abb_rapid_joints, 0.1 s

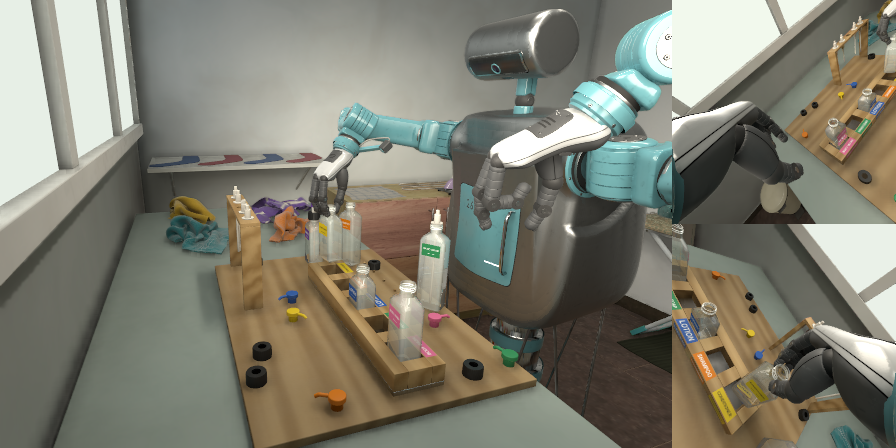R joints 107 56 -88 131 69 -72 57, 445 -158 204, 0 0 -100, 92 39 0, 17, tips 15 30 124, 24 62 125, 6 62 125. L joints 89 91 -49 120 107 -79 20, 386 347 312, -6 -20 -98, -95 30 0, 25, tips 15 -19 124, 15 -74 125, 7 -44 74. Torso joints 298. Base. Camera 749 745 447, -32 -90 -28, -94 33 2
T_ROB_R: MoveAbsJ [106.5,55.9,-88.3,131.2,69.3,-71.7,56.6], vmax, fine, tool0;
T_ROB_R: g_MoveTo 17.2;
T_ROB_R: Set_thumb [14.8,29.9,123.7];
T_ROB_R: Set_index [23.7,62.5,125.2];
T_ROB_R: Set_middle [6.1,61.7,124.9];
T_ROB_L: MoveAbsJ [88.8,91.2,-48.6,120.3,107.5,-78.9,19.9], vmax, fine, tool0;
T_ROB_L: g_MoveTo 25.4;
T_ROB_L: Set_thumb [14.8,-18.7,124.1];
T_ROB_L: Set_index [14.9,-74.5,125.2];
T_ROB_L: Set_middle [6.6,-43.7,74.1];
Set_torso [297.7];
Set_base [0.0,0.0,0.0];

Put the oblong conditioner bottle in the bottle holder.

T_ROB_R: MoveAbsJ [106.0,53.9,-90.0,133.3,64.5,-75.5,66.9], vmax, fine, tool0;
T_ROB_R: g_MoveTo 2.6;
T_ROB_R: Set_thumb [16.8,49.2,117.2];
T_ROB_R: Set_index [21.8,51.4,121.3];
T_ROB_R: Set_middle [5.8,52.6,120.8];
T_ROB_L: MoveAbsJ [88.7,91.2,-48.7,120.3,107.4,-78.8,19.9], vmax, fine, tool0;
T_ROB_L: g_MoveTo 25.1;
T_ROB_L: Set_thumb [14.6,-18.5,124.1];
T_ROB_L: Set_index [14.8,-74.3,124.9];
T_ROB_L: Set_middle [6.6,-43.9,73.6];
Set_base [-0.1,-0.3,0.0];
